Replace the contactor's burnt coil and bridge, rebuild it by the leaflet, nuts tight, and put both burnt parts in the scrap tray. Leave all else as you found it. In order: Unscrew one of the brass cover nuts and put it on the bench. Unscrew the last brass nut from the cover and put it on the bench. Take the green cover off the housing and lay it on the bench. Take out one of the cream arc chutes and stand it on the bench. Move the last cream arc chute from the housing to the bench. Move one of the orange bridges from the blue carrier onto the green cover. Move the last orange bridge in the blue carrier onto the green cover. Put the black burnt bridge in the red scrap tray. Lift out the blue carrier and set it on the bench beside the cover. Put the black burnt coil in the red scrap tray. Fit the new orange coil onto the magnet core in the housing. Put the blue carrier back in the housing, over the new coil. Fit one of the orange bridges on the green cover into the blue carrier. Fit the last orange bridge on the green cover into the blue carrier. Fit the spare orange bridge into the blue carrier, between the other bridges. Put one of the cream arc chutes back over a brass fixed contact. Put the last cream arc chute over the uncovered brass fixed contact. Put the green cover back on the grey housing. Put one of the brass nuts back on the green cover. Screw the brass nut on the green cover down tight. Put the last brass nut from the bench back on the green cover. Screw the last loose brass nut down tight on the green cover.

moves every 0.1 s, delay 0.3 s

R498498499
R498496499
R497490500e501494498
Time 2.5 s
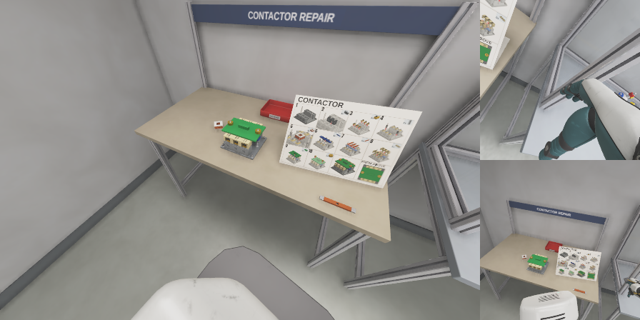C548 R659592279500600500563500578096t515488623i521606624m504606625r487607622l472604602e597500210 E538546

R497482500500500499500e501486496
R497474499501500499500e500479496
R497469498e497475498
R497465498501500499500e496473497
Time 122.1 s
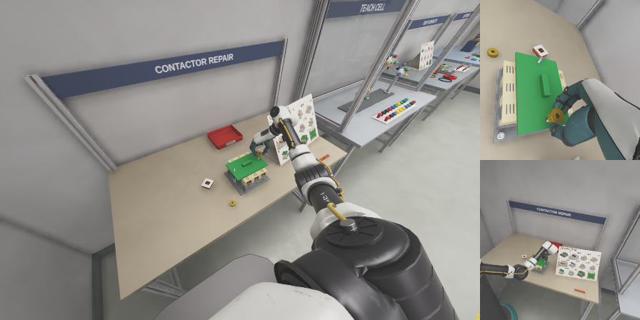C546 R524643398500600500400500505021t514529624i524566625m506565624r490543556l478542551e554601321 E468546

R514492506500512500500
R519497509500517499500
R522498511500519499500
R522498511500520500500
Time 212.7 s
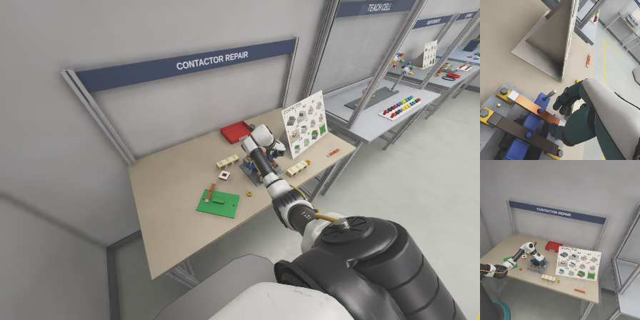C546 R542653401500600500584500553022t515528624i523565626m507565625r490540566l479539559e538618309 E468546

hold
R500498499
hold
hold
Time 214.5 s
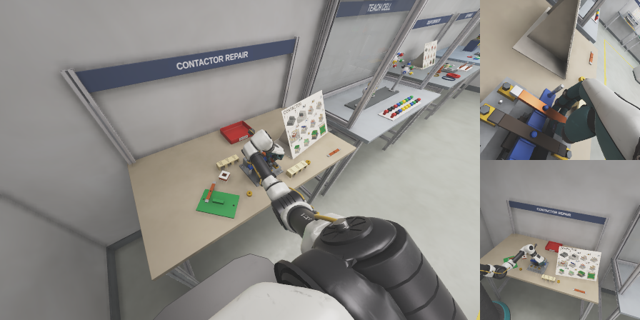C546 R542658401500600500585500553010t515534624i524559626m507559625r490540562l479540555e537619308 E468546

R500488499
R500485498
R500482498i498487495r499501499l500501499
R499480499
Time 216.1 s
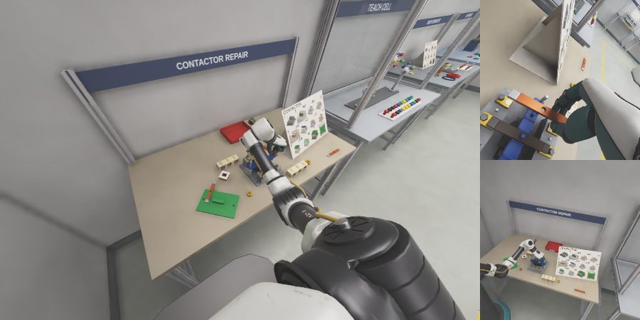C546 R542643400500600500585500553010t515534624i524559626m507559625r490542556l478542551e538617310 E468546

R489497490500480501500
R486497488500479501500
R484497488499480502500
R484498487499480502500
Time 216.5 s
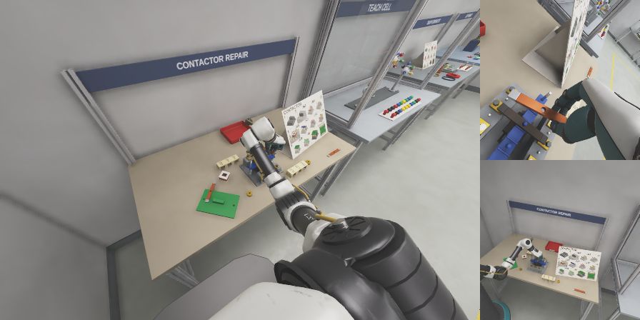C546 R538640397499600500573500568010t515534624i524559626m507559625r490542556l478542551e541619307 E469546

R484498488500480502500
R485498488500480501500
R485498488500480501500
R485498487500480502500
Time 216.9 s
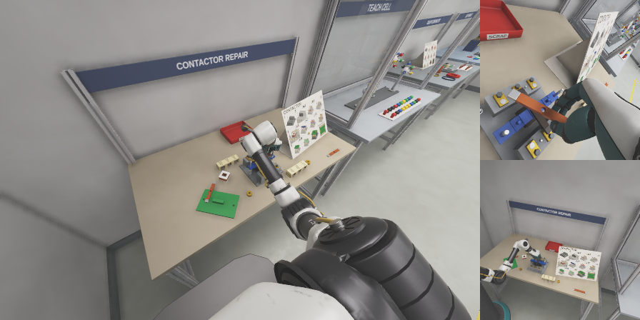C546 R532640393498600499551502586010t515534624i524559626m507559625r490542556l478542551e546622302 E468546

R484498487500480502500
R485498488500481502500t504522491m499490496r500501500
R484498488499481502500
R484497488499480501500
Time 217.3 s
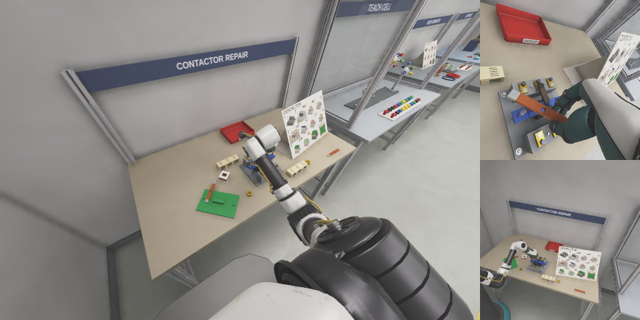C546 R526640389497600498525503597010t515534624i524559626m507559625r490542556l478542551e550624298 E468546

R484498488500480501500
R485498488500480502500
R485498488500480502500
R484498488500480502500
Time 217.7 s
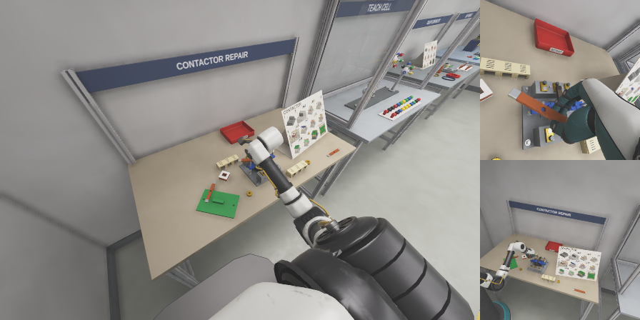C546 R519640384496600496498504600010t515534624i524559626m507559625r490543556l478542551e554624296 E468546

R484498488499480501500
R484498488499480502500
R484497488500480502500
R484498488500480502500
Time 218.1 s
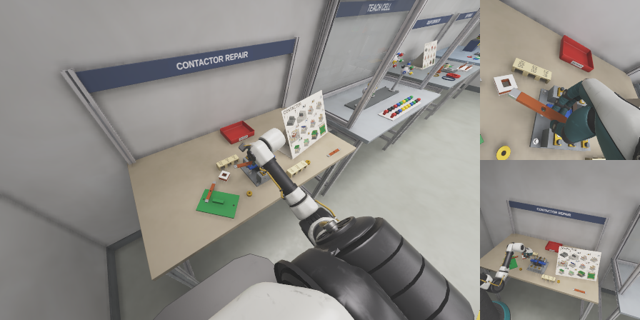C546 R513640380495600495470504595010t516534624i524559626m507559625r490543556l478542551e558623295 E468546

R484498488500481501500
R484498488499480501500
R484498488499480502500
R484498489499480502500
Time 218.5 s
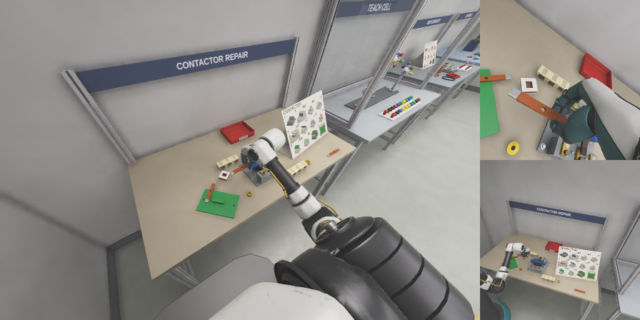C546 R507640375495600493445503583010t516534624i524559626m507559625r490543556l478542551e560622295 E468546

R484498489500480501500
R485498489500480501500
R486499489499480502500
R488501491499480502500
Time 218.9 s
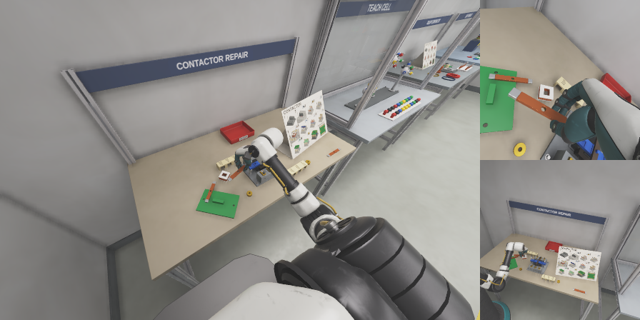C546 R501640371496599491424503565010t516534624i524559626m507559625r490543556l478542551e559622297 E468546

R490502492500481501500
R490505492500484501500
R488510491500487501500
R489522491
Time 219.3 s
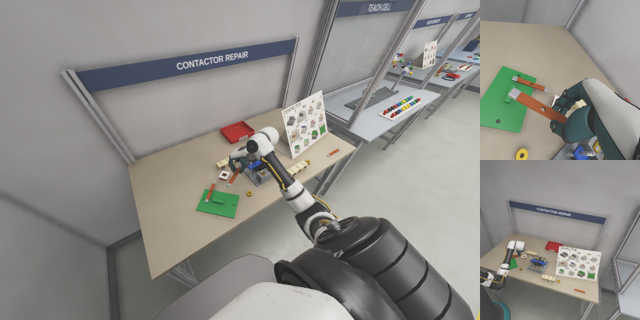C546 R496640367497599489409502541010t516534624i524559626m507559625r490543556l478542551e555622299 E468546

R492532493499498500500
R496539496499500500500
R498539498
R500535499
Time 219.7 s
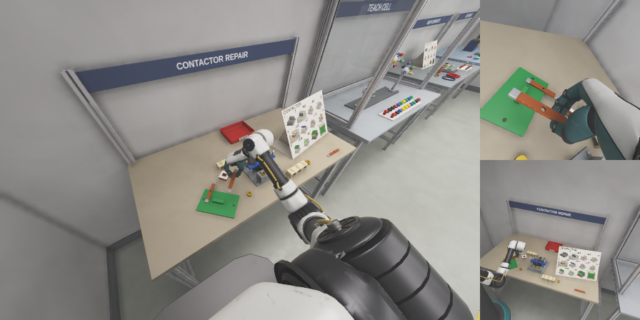C546 R492646364498599489403501524010t516534624i524559626m507559625r490543556l478542551e550623299 E468546

R500526499
R500513499
hold
R499498499
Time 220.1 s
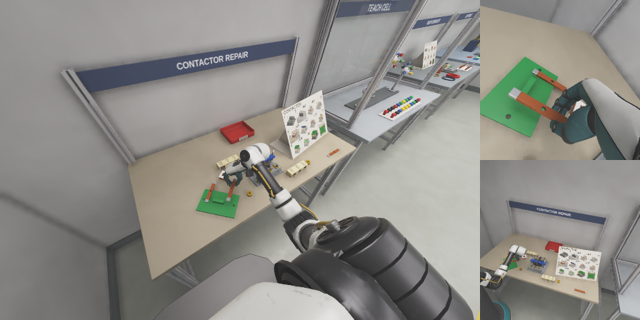C546 R491662363498599488403501524010t516534624i524559626m507559625r490543556l478542551e546627294 E468546

hold
hold
hold
R500506500501499500500
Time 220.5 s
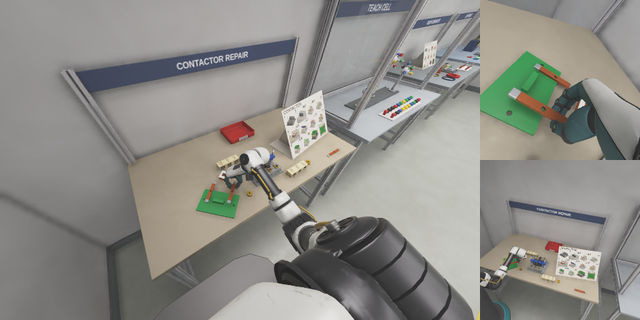C546 R491666363498599488403501524010t516534624i524559626m507559625r490543556l478542551e546627293 E468546

R500514500502498500500
R500516499
R500512499
R500510499
R499508498500500501500
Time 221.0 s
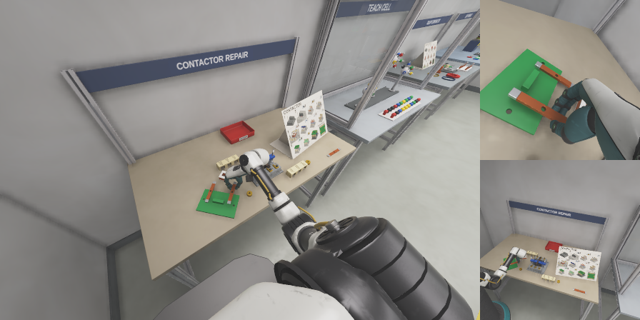C546 R491669363498599489403501523010t516534624i524559626m507559625r490543556l478542551e545628292 E468546

R499504498
hold
hold
hold
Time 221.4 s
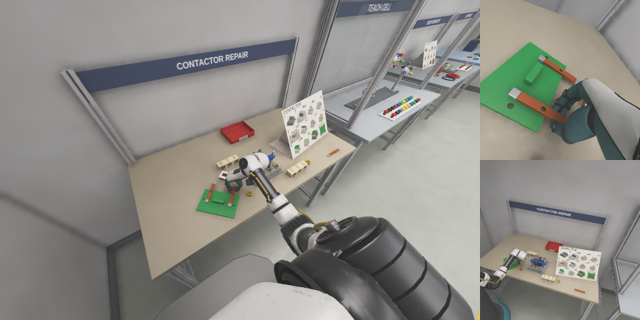C546 R491674364498599490403500522010t516534624i524559626m507559625r490543556l478542551e544628291 E468546

R500499499t501511497i499493498m499495499
Rt499500500i500499500m500499500
Rt500498500i500502500m500502500
Rt500496500i500504500m500504500
Ri500504500
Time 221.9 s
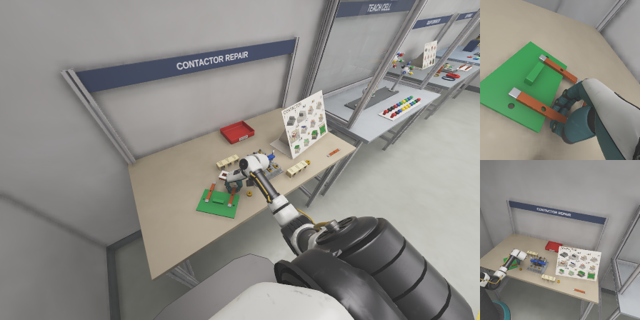C546 R491674363497599490402500522011t515534624i524559626m507560625r490543556l478542551e544628291 E468546

Ri500503500m500503500
Ri500502500r500498503l501498502
R499498499r500499503l501498503
Rm499501500r500498507l500498506
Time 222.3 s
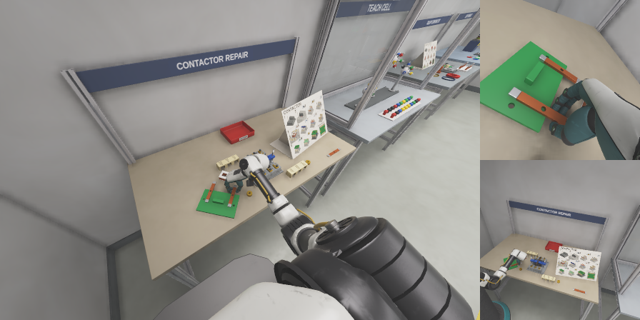C546 R491674363497599490402500522019t515529624i524564626m507563625r490543556l478542551e544628291 E468546

Rr500499505
R499495499r500500504
R499488499r500500502l501500502
R500481500r500500502
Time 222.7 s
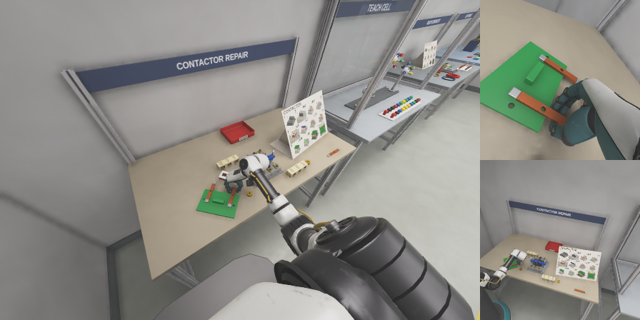C546 R491674363497599490403500522021t515529624i524565626m507565625r490541562l478539556e544628291 E468546

R500477499l500500502
R500480499l500500501
R499488499r500500501
hold
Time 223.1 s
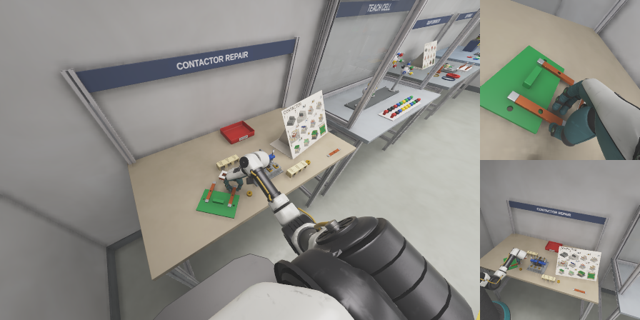C546 R491670364497599490403500522021t515529624i524565626m506565625r490541565l479539559e545628292 E468546

R499498499
hold
R500497499t500499500
R500487499
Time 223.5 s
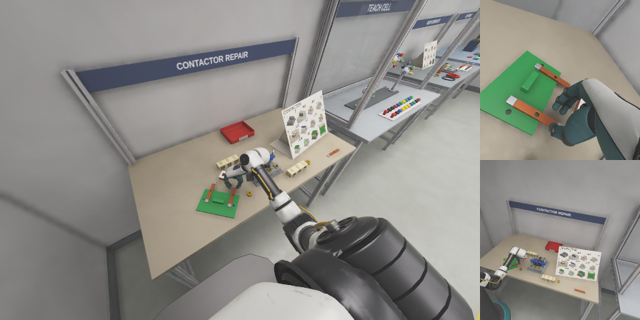C546 R491666364497599490403500522021t515529624i524565626m506565625r490541566l479539560e546627293 E468546

R499474499
R499461499
R500456499
R503455502
R506462504
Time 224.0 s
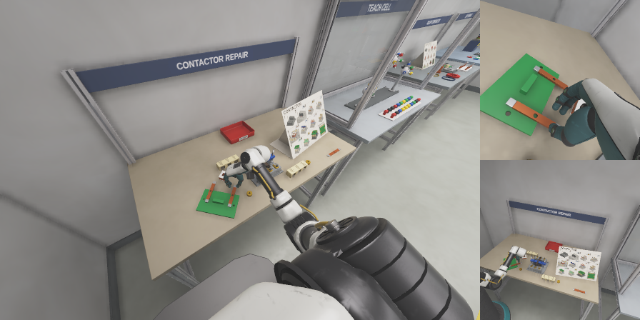C546 R491661363497599490403500522022t515528624i524565626m506565625r490541566l479539560e547627294 E468546

R507473505500505499500
R508484505500510499500
R507491505500515499500
R507494504500518499500
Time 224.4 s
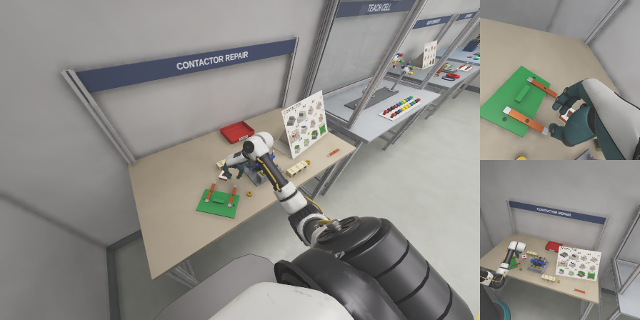C546 R492645364497600490403500522022t515528624i524565626m506565625r490541566l479539560e551623299 E468546

R507495504500519499500
R508497505500520499500
R510497507501520499500
R511498508501520499500
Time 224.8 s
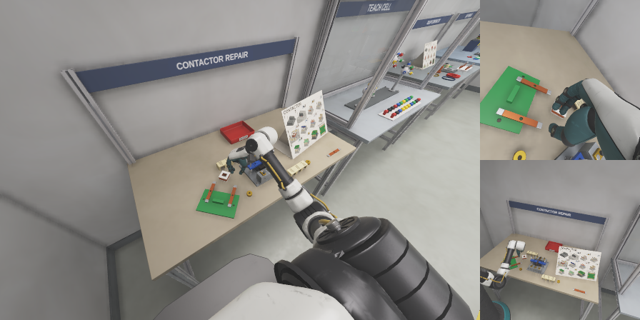C546 R495640367497600491408501540022t515528624i524565626m506565625r490541566l479539560e555622299 E468546

R511498508500519499500
R511499508500519499500
R511499508500520498500
R511499508501520498500
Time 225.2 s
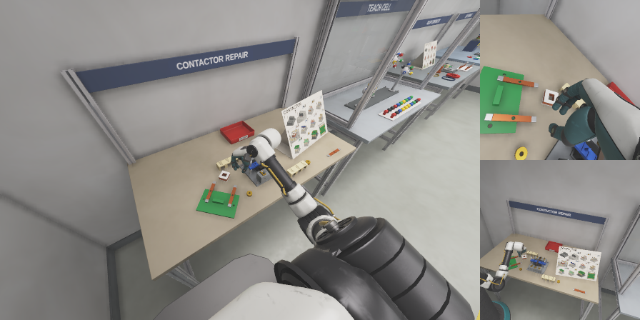C546 R499640370496600492423502564022t515528624i524565626m506565625r490541566l479539560e557623296 E468546

R511498508501520498500
R512499508501520499500
R512499508500519499500
R512499508500519498500
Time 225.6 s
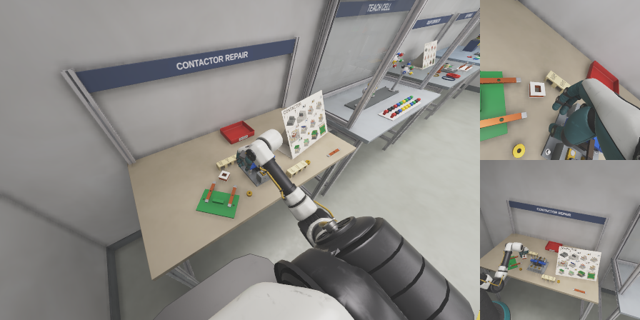C546 R504640373495600493443503582022t515528624i524565626m506565625r490541566l479539560e557624294 E468546

R511498509500519498500
R511498509500520498500
R511498508501520499500
R511499508501520499500
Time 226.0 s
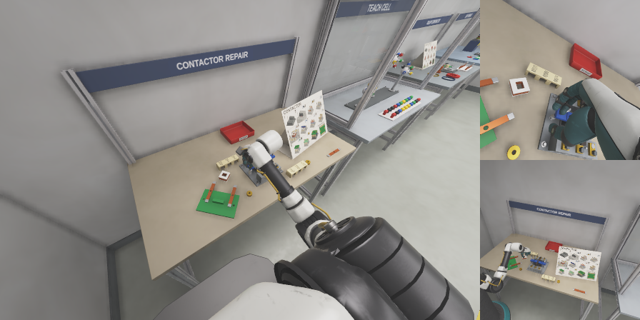C546 R509640377495600495467503594022t515528624i524565626m506565625r490541566l479539560e555625293 E468546

R511499508501520498500
R511498508500519498500
R511499508500520498500
R512498509500520499500
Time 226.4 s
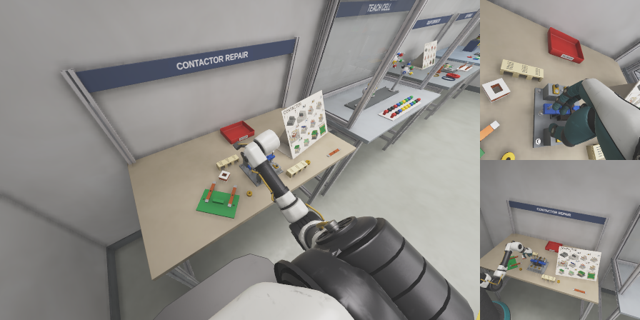C546 R514640381495600497495503600022t515528624i524565626m506565625r490541566l479539560e550626293 E468546

R512499508500520499500
R512498508501519498500
R511498508501519498500
R511498508500519498500
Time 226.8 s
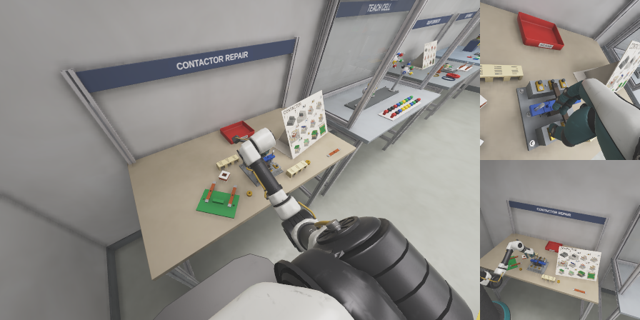C546 R519640385496600498522503597022t515528624i524565626m506565625r490541566l479539560e545626295 E468546

R511498508500520499500
R511498508500520499500
R510499507501520498500
R509499506500520498500
